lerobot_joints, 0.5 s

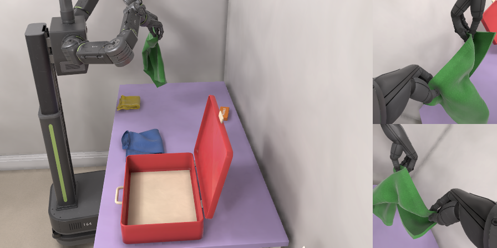R joints 107 55 -76 126 77 -72 52, 469 -115 498, 21 11 -97, 88 41 24, 0, tips 12 35 105, 19 44 106, 2 42 107, -11 38 102, -23 40 92. L joints 145 37 -123 121 90 -42 63, 476 49 476, 10 -13 -99, -90 42 -15, 0, tips 10 -38 102, 18 -49 106, 2 -46 105, -10 -40 103, -23 -41 92. Torso joints 790. Base. Camera 166 -1968 1097, 21 84 -51, 97 -24 0
{"right_j1.pos": 107.5, "right_j2.pos": 55.5, "right_j3.pos": -76.3, "right_j4.pos": 126.4, "right_j5.pos": 76.8, "right_j6.pos": -72.3, "right_j7.pos": 51.9, "right_grip.pos": 0, "right_thumb_x.pos": 11.7, "right_thumb_y.pos": 34.8, "right_thumb_z.pos": 104.9, "right_index_x.pos": 18.9, "right_index_y.pos": 44.4, "right_index_z.pos": 106.0, "right_middle_x.pos": 1.8, "right_middle_y.pos": 41.6, "right_middle_z.pos": 106.8, "right_ring_x.pos": -10.8, "right_ring_y.pos": 38.5, "right_ring_z.pos": 101.7, "right_little_x.pos": -23.1, "right_little_y.pos": 39.5, "right_little_z.pos": 91.5, "left_j1.pos": 144.5, "left_j2.pos": 36.9, "left_j3.pos": -123.4, "left_j4.pos": 120.5, "left_j5.pos": 90.4, "left_j6.pos": -42.2, "left_j7.pos": 63.2, "left_grip.pos": 0, "left_thumb_x.pos": 10.2, "left_thumb_y.pos": -37.9, "left_thumb_z.pos": 102.2, "left_index_x.pos": 18.2, "left_index_y.pos": -49.4, "left_index_z.pos": 106.5, "left_middle_x.pos": 2.4, "left_middle_y.pos": -45.6, "left_middle_z.pos": 105.1, "left_ring_x.pos": -10.3, "left_ring_y.pos": -40.2, "left_ring_z.pos": 102.5, "left_little_x.pos": -23.1, "left_little_y.pos": -41.3, "left_little_z.pos": 91.8, "t1.pos": 790.1, "forward.pos": 0.0, "left.pos": 0.0, "turn_left.pos": 0.0}

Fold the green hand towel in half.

{"right_j1.pos": 113.1, "right_j2.pos": 54.0, "right_j3.pos": -83.3, "right_j4.pos": 127.4, "right_j5.pos": 73.9, "right_j6.pos": -75.5, "right_j7.pos": 61.2, "right_grip.pos": 0, "right_thumb_x.pos": 17.0, "right_thumb_y.pos": 68.4, "right_thumb_z.pos": 85.7, "right_index_x.pos": 15.7, "right_index_y.pos": 25.8, "right_index_z.pos": 97.0, "right_middle_x.pos": 4.9, "right_middle_y.pos": 29.1, "right_middle_z.pos": 99.7, "right_ring_x.pos": -10.8, "right_ring_y.pos": 38.4, "right_ring_z.pos": 101.7, "right_little_x.pos": -22.6, "right_little_y.pos": 39.7, "right_little_z.pos": 91.2, "left_j1.pos": 146.0, "left_j2.pos": 34.0, "left_j3.pos": -122.1, "left_j4.pos": 121.8, "left_j5.pos": 83.1, "left_j6.pos": -48.2, "left_j7.pos": 74.0, "left_grip.pos": 0, "left_thumb_x.pos": 16.3, "left_thumb_y.pos": -62.3, "left_thumb_z.pos": 88.3, "left_index_x.pos": 16.4, "left_index_y.pos": -27.7, "left_index_z.pos": 96.5, "left_middle_x.pos": 3.7, "left_middle_y.pos": -37.8, "left_middle_z.pos": 100.8, "left_ring_x.pos": -10.3, "left_ring_y.pos": -40.1, "left_ring_z.pos": 102.5, "left_little_x.pos": -23.1, "left_little_y.pos": -41.2, "left_little_z.pos": 91.8, "t1.pos": 789.8, "forward.pos": 0.0, "left.pos": 0.0, "turn_left.pos": 0.0}
